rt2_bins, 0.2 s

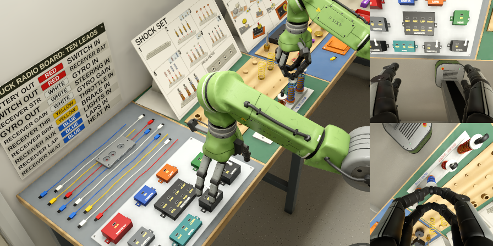R 535 -159 129, 0 0 -100, 69 73 0, 1, tips 19 -8 145, 18 9 145, -18 5 145, -18 -5 145. L 472 311 151, 0 0 -100, 0 -100 0, 126, tips 18 74 147, 18 -74 147, -18 -74 147, -18 74 147. Base. Camera 117 815 910, 49 -54 -69, -79 -61 -8

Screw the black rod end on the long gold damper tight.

0 122 125 127 128 128 38 255 128 128 128 128 128 128 128 128 128 128 128 128 128 128 128 128 128 128 0 128 128 128 128 128 128 128 128 128 128 128 128 128 128 128
